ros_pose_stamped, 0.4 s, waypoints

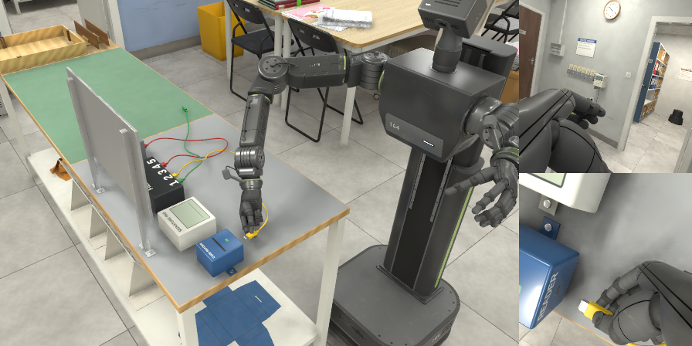R 606 -122 45, 38 88 -30, 3 -34 -94, 2, tips 15 41 102, 18 57 107, 3 54 107, -8 32 50, -18 32 45. L 488 339 397, 81 -35 -46, -52 -79 -32, 81, tips 13 10 103, 18 -89 104, 3 -89 105, -11 -90 102, -24 -88 86. Base. Camera 1151 598 912, -50 -63 -60, -79 62 1
right_pose: {position: {x: 0.6058, y: -0.1222, z: 0.0450}, orientation: {x: -0.801, y: 0.098, z: -0.165, w: 0.567}}
right_gripper: {position: 0.0025}
right_thumb: {thumb_x: 0.0152, thumb_y: 0.0409, thumb_z: 0.1015}
right_index: {index_x: 0.0179, index_y: 0.0574, index_z: 0.1067}
right_middle: {middle_x: 0.0027, middle_y: 0.0545, middle_z: 0.1068}
right_ring: {ring_x: -0.0079, ring_y: 0.0316, ring_z: 0.0497}
right_little: {little_x: -0.0175, little_y: 0.0320, little_z: 0.0454}
left_pose: {position: {x: 0.4879, y: 0.3390, z: 0.3973}, orientation: {x: 0.792, y: -0.322, z: 0.519, w: 0.012}}
left_gripper: {position: 0.0806}
left_thumb: {thumb_x: 0.0126, thumb_y: 0.0103, thumb_z: 0.1033}
left_index: {index_x: 0.0177, index_y: -0.0890, index_z: 0.1043}
left_middle: {middle_x: 0.0033, middle_y: -0.0895, middle_z: 0.1053}
left_ring: {ring_x: -0.0106, ring_y: -0.0901, ring_z: 0.1021}
left_little: {little_x: -0.0236, little_y: -0.0879, little_z: 0.0857}
base: {forward: 0.0000, left: 0.0000, turn_left: 0.000}

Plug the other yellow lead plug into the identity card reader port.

right_pose: {position: {x: 0.6329, y: -0.1241, z: 0.0431}, orientation: {x: -0.811, y: 0.082, z: -0.174, w: 0.552}}
right_gripper: {position: 0.0000}
right_thumb: {thumb_x: 0.0139, thumb_y: 0.0523, thumb_z: 0.0955}
right_index: {index_x: 0.0175, index_y: 0.0478, index_z: 0.1044}
right_middle: {middle_x: 0.0031, middle_y: 0.0468, middle_z: 0.1040}
right_ring: {ring_x: -0.0080, ring_y: 0.0317, ring_z: 0.0493}
right_little: {little_x: -0.0171, little_y: 0.0321, little_z: 0.0455}
left_pose: {position: {x: 0.4882, y: 0.3391, z: 0.3972}, orientation: {x: 0.792, y: -0.322, z: 0.519, w: 0.011}}
base: {forward: -0.0001, left: 0.0000, turn_left: 0.000}
